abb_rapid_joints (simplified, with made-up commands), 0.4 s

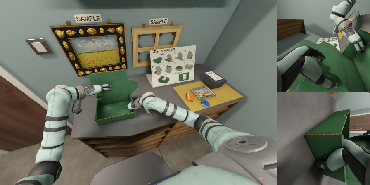R joints 28 37 -39 111 56 -69 -22, 464 -107 16, 53 -14 -84, 13 99 -8, 4, tips 11 29 103, 19 45 103, 3 46 102. L joints 33 13 -7 103 88 -85 -30, 509 42 161, 40 -40 -83, -10 88 -47, 67, tips 14 3 104, 18 -76 105, 4 -77 105. Torso joints 299. Base. Head -18 44. Camera 104 -26 567, 64 -22 -74, -31 -95 2
T_ROB_R: MoveAbsJ [27.8,36.7,-38.5,111.4,56.0,-68.8,-21.8], v10, fine, tool0;
T_ROB_R: g_MoveTo 3.5;
T_ROB_R: Set_thumb [10.6,29.2,102.6];
T_ROB_R: Set_index [18.9,44.5,102.5];
T_ROB_R: Set_middle [3.2,46.1,101.8];
T_ROB_L: MoveAbsJ [33.0,13.5,-7.1,102.7,87.8,-85.1,-29.6], v10, fine, tool0;
T_ROB_L: g_MoveTo 67.2;
T_ROB_L: Set_thumb [14.2,3.0,103.7];
T_ROB_L: Set_index [17.8,-76.3,105.4];
T_ROB_L: Set_middle [3.6,-77.3,105.4];
Set_torso [298.5];
Set_base [0.0,0.0,0.0];
Set_head [-17.9,43.7];

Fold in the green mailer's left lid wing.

T_ROB_R: MoveAbsJ [27.0,35.8,-39.2,110.4,53.6,-67.7,-22.5], v20, fine, tool0;
T_ROB_R: g_MoveTo 0.5;
T_ROB_R: Set_thumb [16.8,57.6,87.7];
T_ROB_R: Set_index [16.2,30.2,95.0];
T_ROB_R: Set_middle [3.6,41.9,99.6];
T_ROB_L: MoveAbsJ [39.6,13.2,-7.2,89.1,102.0,-87.6,-51.1], v150, fine, tool0;
T_ROB_L: g_MoveTo 60.7;
T_ROB_L: Set_thumb [14.6,-3.9,104.7];
T_ROB_L: Set_index [17.8,-76.4,105.4];
T_ROB_L: Set_middle [3.6,-76.7,105.4];
Set_base [0.1,-0.1,0.0];
